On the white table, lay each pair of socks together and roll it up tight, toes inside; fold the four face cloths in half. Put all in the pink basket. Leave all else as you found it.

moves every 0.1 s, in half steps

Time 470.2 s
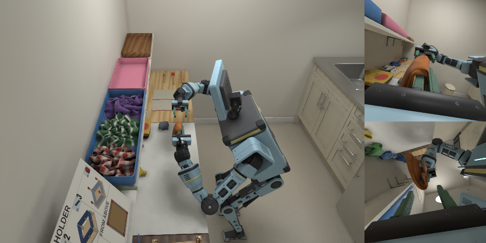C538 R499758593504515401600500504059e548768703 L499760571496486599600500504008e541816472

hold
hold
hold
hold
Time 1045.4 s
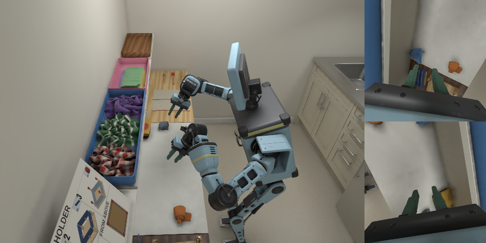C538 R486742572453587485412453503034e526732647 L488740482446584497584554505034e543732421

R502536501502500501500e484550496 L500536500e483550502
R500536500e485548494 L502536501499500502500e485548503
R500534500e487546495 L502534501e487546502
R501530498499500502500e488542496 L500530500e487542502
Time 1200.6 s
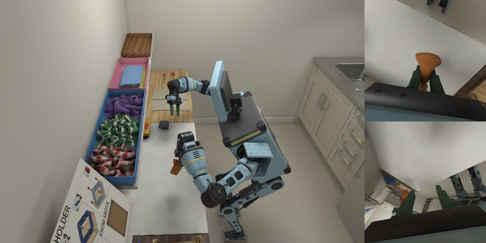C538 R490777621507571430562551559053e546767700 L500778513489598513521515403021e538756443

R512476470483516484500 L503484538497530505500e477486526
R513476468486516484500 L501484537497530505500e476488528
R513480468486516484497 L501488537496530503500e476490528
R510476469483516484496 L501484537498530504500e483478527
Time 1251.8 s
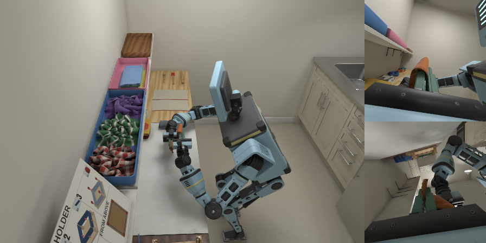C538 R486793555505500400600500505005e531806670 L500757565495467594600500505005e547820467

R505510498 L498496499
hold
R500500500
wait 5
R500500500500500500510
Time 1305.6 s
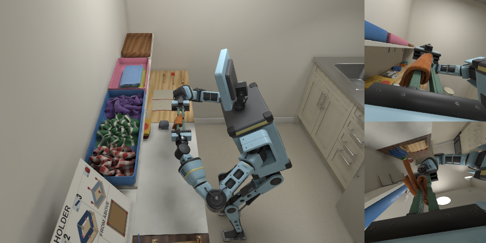C538 R500741566505517402600500505013e530772678 L499742561495483598600499505019e544773446

L501504473e519516490
L502504471e520520493
L502506471e521518491
L501504473e518512492
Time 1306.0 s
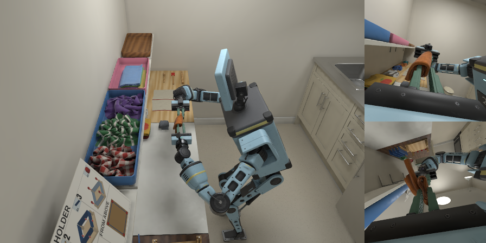C538 R500741566505517402600500505013e530772678 L499743555495483598600499505019e548777444

L501504473e518512492
L501504473e518512492
L501506473e518512492
L502506471e517512493
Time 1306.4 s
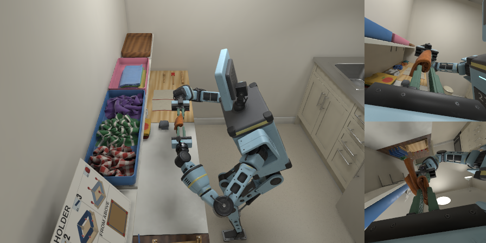C538 R500741566505517402600500505013e530772678 L499744549495483598600499505019e552779442

L501504478e514512496
L501502485e509512500
L500500491
L499500497
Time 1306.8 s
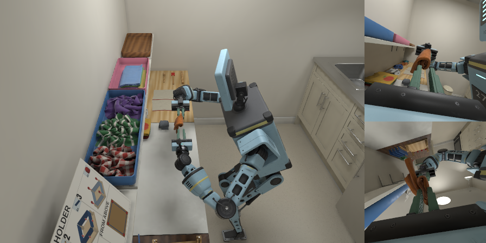C538 R500741566505517402600500505013e530772678 L499744545495483598600499505019e555781441

hold
hold
hold
hold
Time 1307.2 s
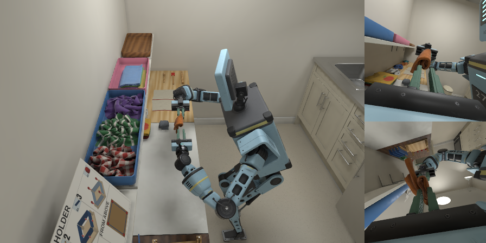C538 R500741566505517402600500505013e530772678 L499745545495483598600499505019e555781441

hold
hold
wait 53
R500500500498500499500 L500498500493502501504
R500502500 L500496500484502500512
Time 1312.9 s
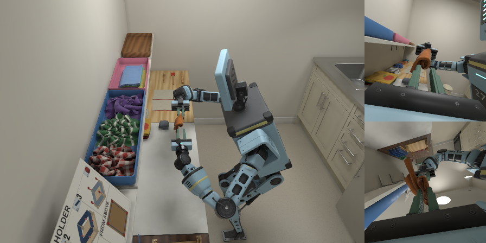C538 R500741566505517402600500505013e530772678 L499744545495486599600500505030e554780441

R499504502496500500500 L499492502478500499500
R497506501496500500500 L499490502471500498508
R497506501494502499500 L499490502469500499500
R498504499493502501500 L498490499469500499508
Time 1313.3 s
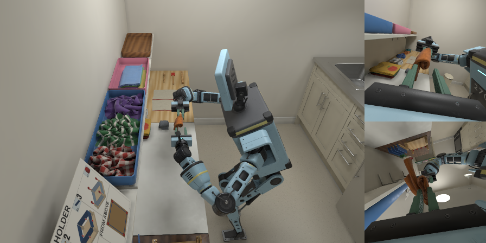C538 R500742566504513401600499504013e531774678 L499742546495507600600500505046e551768438

R500506500495500502500 L500490500469502499500
R500504500496500500500 L500490500468502501508
R497506501494500499500 L498490499468500501500
R500506500494500499500 L498488499469498499506
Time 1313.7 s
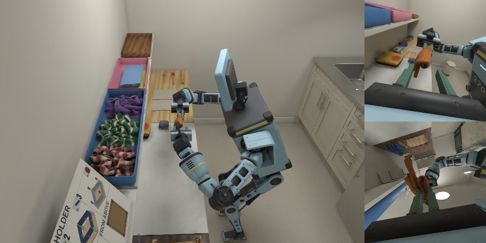C538 R499743566505509400600500505013e532777678 L499740546496531595600500505061e546756438

R500506500494500499500 L499488502469500499500
R500504500495500502500 L498490504469500499503
R497504501495500502500 L496488507469500499500
R500504500494500499500 L497488510469500499503
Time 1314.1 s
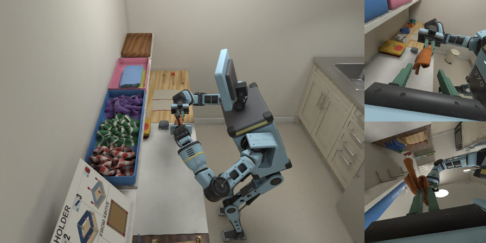C538 R499744566505505400600500505013e534780677 L498737547496552585600500505067e541745442

R500506500494500499500 L499488511467500498500
R500506500494500499500 L499488511469500499503e474442536
R498504499496500500500 L498486512469500499500e475442539
R500504500496500500500 L497486510469500499500e477444542
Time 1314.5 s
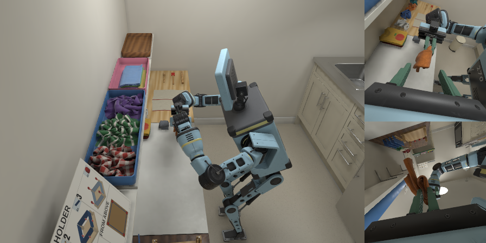C538 R499745566505500400600500505013e535783676 L498734549497571571600500505070e535734450

R499506502494500499500 L497488510469500499500e478448545
R499506502494500499500 L499490511469500499505e481448549
R498502499495502502500 L498488512469500499500e484446551
R501504498495500502500 L498494512469500499500
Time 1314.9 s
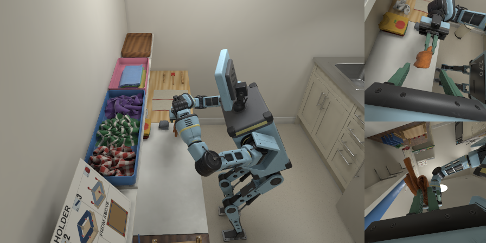C538 R499746566504496400600500504013e536787676 L497732551498585552600500505075e531722460

R500502500493500501500 L498496512469500499500
R497506501494500499500 L497504514469500499500
R499504502494500499500 L498506517469502499500
R500504500496500500500 L499508515469500499500
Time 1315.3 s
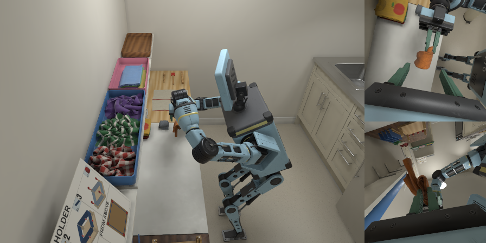C538 R499747566505491401600500505013e538790674 L497733555499595531600499504075e528714473

R500504500496500500500 L500506513475500500500
L500504509484500500500
hold
hold
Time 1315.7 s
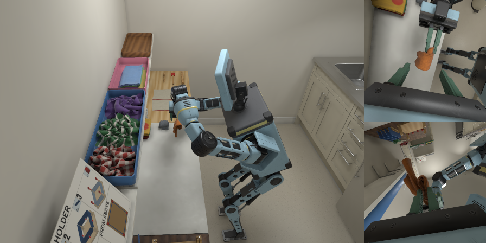C538 R499747566505490401600500505013e539791674 L497734556499598521600500505075e527711480

L500500500500500500500
hold
R500500500
hold
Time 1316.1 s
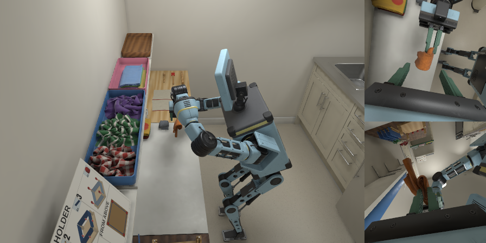C538 R499747566505490401600500505013e539791674 L497734556499598521600500505075e527711480

hold
hold
hold
hold
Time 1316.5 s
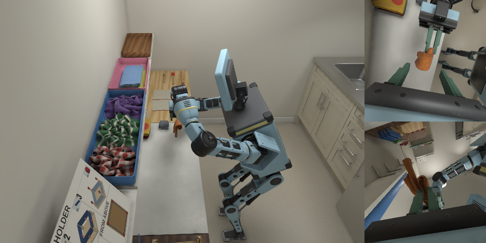C538 R499747566505490401600500505013e539791674 L497734556499598521600500505075e527711480

L500506500
L499514502
L500524504
L499530506e497508496
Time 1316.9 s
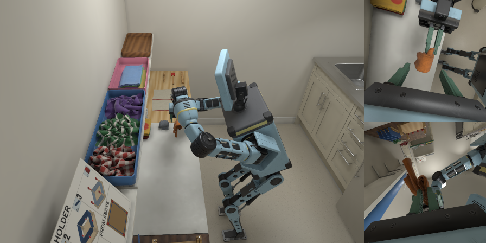C538 R499747566505490401600500505013e539791674 L497736557499598521600500505075e526712480

L499532506
L499530506
L499530506
L499530506
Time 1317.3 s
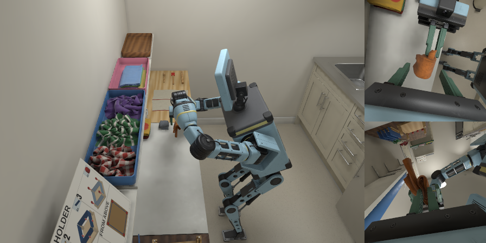C538 R499747566505490401600500505013e539791674 L496744559499598521600500505075e525714479

L502528505
L502524505499500502497
L503518504
L505512503500500500497
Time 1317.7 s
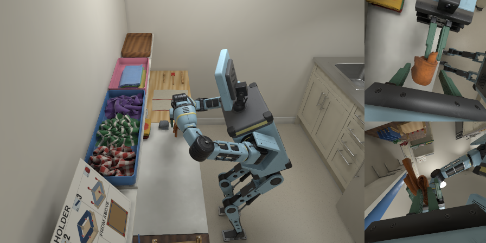C538 R499747566505490401600500505013e539791674 L497748559499598521600500505072e524717479

L506506501
L504502502500500500497
hold
L500500500500500500497
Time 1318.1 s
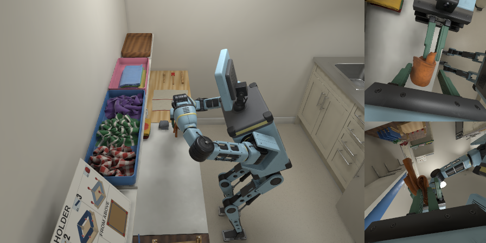C538 R499747566505490401600500505013e539791674 L498749560499598521600500505063e524717479

hold
L500500500500500500497
hold
L500500500500500500497
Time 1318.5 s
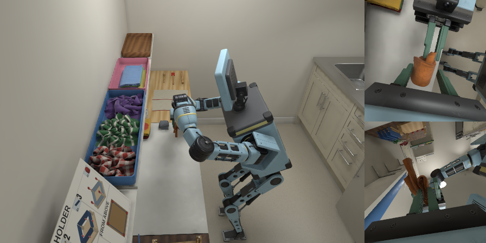C538 R499747566505490401600500505013e539791674 L498749560499598521600500505057e524717479

hold
L500500500500500500497
hold
L500500500500500500497
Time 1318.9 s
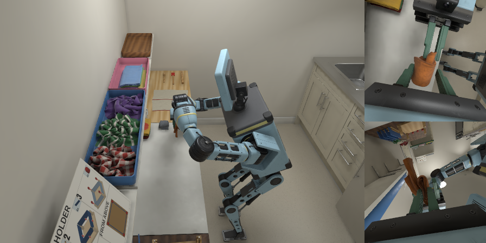C538 R499747566505490401600500505013e539791674 L498749560499598521600500505051e524717479

hold
L500500500500500500497
hold
L500500500500500500497
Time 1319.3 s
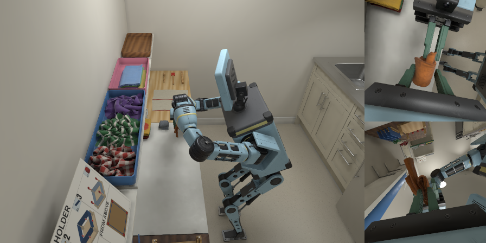C538 R499747566505490401600500505013e539791674 L498749560499598521600500505045e524717479

hold
L500500500500500500497
hold
L500500500500500500497
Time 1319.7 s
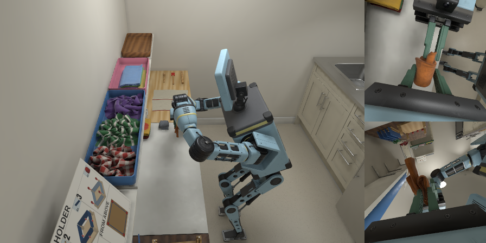C538 R499747566505490401600500505013e539791674 L498749560499598521600500505039e524717479

hold
L500500500500500500497
hold
L500500500500500500497
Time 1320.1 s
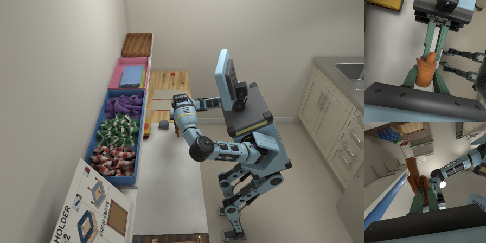C538 R499747566505490401600500505013e539791674 L498749560499598521600500505033e524717479

hold
L500500500500500500497
hold
L500500500500500500497
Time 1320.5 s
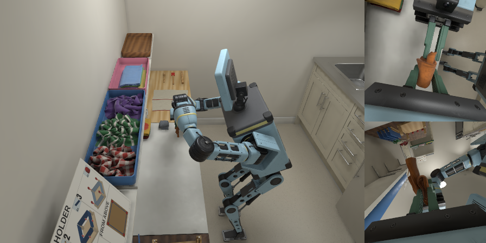C538 R499747566505490401600500505013e539791674 L498749560499598521600500505027e524717479

hold
hold
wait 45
L500500500500500500497
L500500500500500500496
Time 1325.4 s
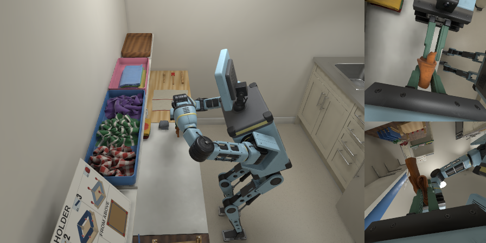C538 R499747566505490401600500505013e539791674 L498749560499598521600500505024e524717479

L500500500500500500497
hold
L500500500500500500497
hold
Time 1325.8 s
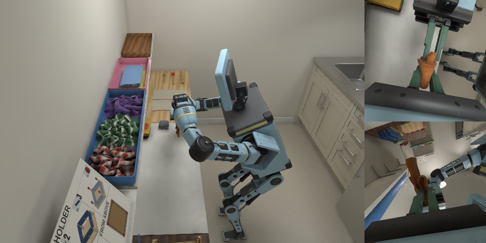C538 R499747566505490401600500505013e539791674 L498749560499598521600500505019e524717479

L500500500500500500497
hold
L500500500500500500497
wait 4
R500500500500500500512
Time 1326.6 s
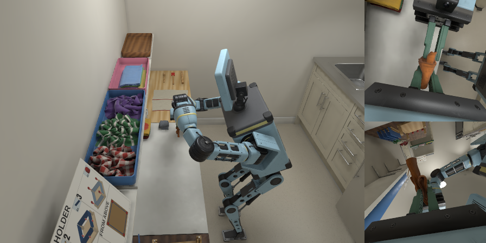C538 R499747566505490401600500505013e539791674 L498749560499598521600500505016e524717479

hold
hold
hold
R501500503
R500500509
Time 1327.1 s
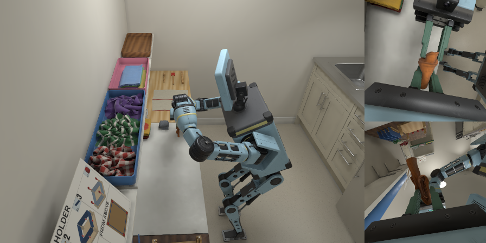C538 R499747566505490401600500505025e539791674 L498749560499598521600500505016e524717479

R500502516
R499504522
R499504527
R498502529
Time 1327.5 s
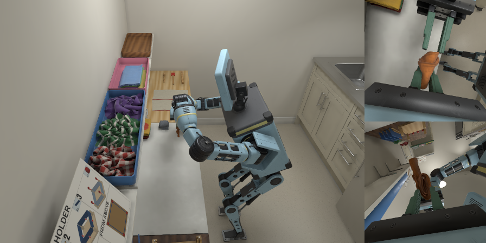C538 R499748572505490401600500505025e541791676 L498749560499598521600500505016e524717479

R500502530
R500502530
R499502527
R499504527
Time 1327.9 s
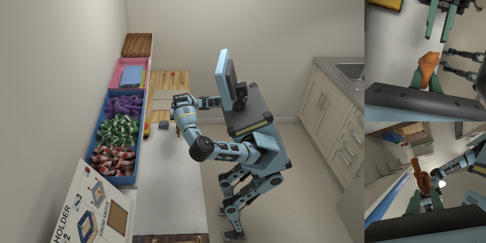C538 R498748578505490401600500505025e544792680 L498749560499598521600500505016e524717479

R498504529
R498502529
R500502525
R499502518
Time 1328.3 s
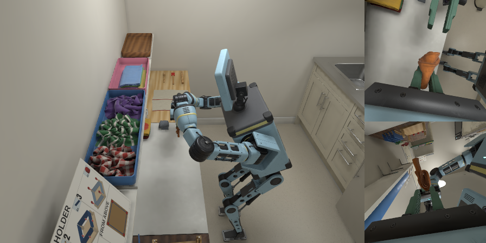C538 R498749584505490401600500505025e548792682 L498749560499598521600500505016e524717479

R499502511
R500500504
hold
R500500500
hold
R500502504501500503503 L501500498500498500500
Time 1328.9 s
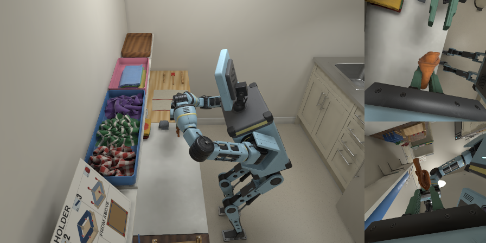C538 R498749585505490401600500505025e548792683 L498749560499598521600500505016e524717479

R499504511507498508500 L500500496500496500500
R499506518513496514500 L499500493500492500500
R498510524517496518500 L498502490500488500500
R496514529520496522506 L498502487498486499500e507494488
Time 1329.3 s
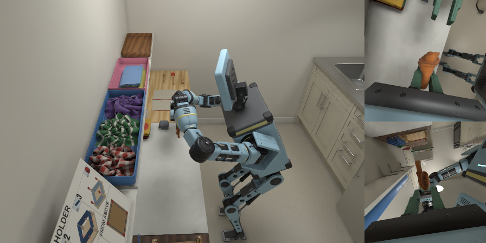C538 R498751588507498400599509507028e548789685 L497749558497598521599500511016e525717477

R495512531522496523500 L498502487498486499500e508490489
R496512532522496523503 L499502488500484500500
R496514532522494523500 L500502487499484502500
R497514530522494523504 L498502487499486502500
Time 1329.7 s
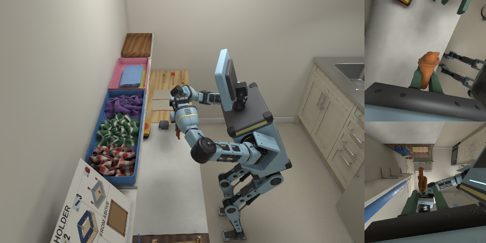C538 R497754595509516402596525513037e547783688 L497750555495598519598501522016e526716475

R495514531522496523500 L498502487500486500500
R494512533520496522503 L498502487500484500500
R495514531520494522500 L499502488498484499500
R496514532522494523504 L499504488498486499500
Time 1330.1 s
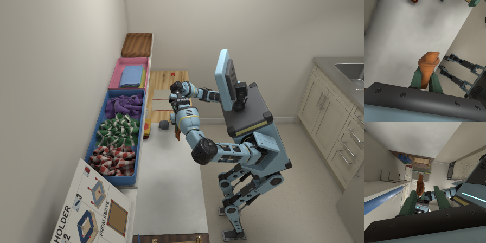C538 R495757602509532406590538521044e547779691 L497750553493598518594501533016e527715473

R494514533522496523500 L500502487500486500500
R493514535522496523503 L499502486500484500500
R493518535523494521500 L498502487500484500500
R491520534521490520503 L498504487499486502500
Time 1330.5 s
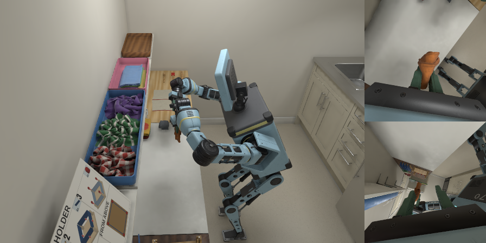C538 R494760610505548413581549532051e547774693 L497751550491598517590501543016e528715470

R491524534519486519500 L498504487499486502500
R490528536520484518503 L498502487500484500500
R487530536520482518500 L498502487500484500500
R487530536520482518503 L500502487500486500500
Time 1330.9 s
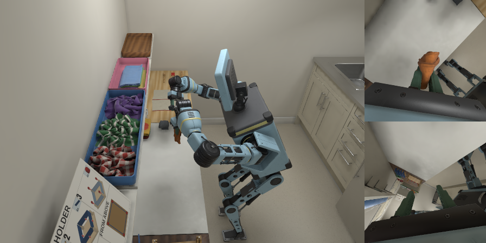C538 R491766617507561421569554548057e546772693 L496752547488598516585502553016e529715468

R487532536520484518500 L500504487500486500500
R487530536520484518503 L498504487500484500500e506494492
R487532536520482518500 L498504487498484499500e508490493
R487530536517482518503 L498502487498486499500
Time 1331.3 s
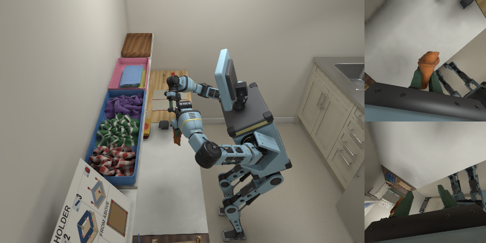C538 R488773625508573432554554564063e545771693 L496752544487598514578502563016e531714466

R486530538517484518500 L498502487500486500500
R486530538520484518503 L498502487499484502500
R486530538522484519500 L500504487499484502500
R487528534518484517500 L499504488500486500500
